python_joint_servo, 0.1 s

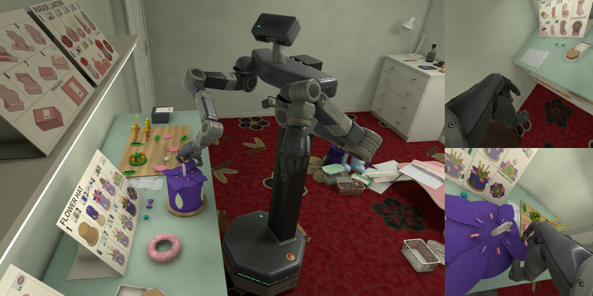R joints -17 99 -114 70 81 -97 120, 466 57 980, -11 -12 -99, 78 -62 -1, 27, tips 16 18 107, 17 75 108, 6 44 64, -10 42 58, -22 41 52. L joints 104 92 -45 106 75 -107 43, 302 520 1218, 0 0 -100, -64 -77 0, 26, tips 15 -18 125, 15 -75 126, 6 -44 74, -10 -40 66, -22 -39 60. Torso joints 616. Base. Camera 736 1095 1730, -32 -79 -53, -93 38 0
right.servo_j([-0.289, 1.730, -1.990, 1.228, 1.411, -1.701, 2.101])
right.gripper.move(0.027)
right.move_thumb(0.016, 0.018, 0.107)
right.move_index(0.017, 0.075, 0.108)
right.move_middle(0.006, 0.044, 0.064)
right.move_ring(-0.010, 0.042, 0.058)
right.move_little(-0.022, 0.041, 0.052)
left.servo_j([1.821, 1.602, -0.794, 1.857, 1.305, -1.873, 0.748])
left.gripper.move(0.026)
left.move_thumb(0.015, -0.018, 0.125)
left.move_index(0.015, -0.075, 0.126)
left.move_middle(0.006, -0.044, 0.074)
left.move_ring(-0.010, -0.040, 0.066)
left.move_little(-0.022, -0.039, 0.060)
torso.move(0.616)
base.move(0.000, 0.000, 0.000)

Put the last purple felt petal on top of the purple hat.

right.servo_j([-0.291, 1.724, -1.992, 1.223, 1.407, -1.697, 2.101])
right.gripper.move(0.011)
right.move_thumb(0.016, 0.022, 0.105)
right.move_index(0.017, 0.071, 0.107)
right.move_ring(-0.011, 0.042, 0.058)
right.move_little(-0.021, 0.041, 0.052)
left.move_index(0.015, -0.075, 0.125)
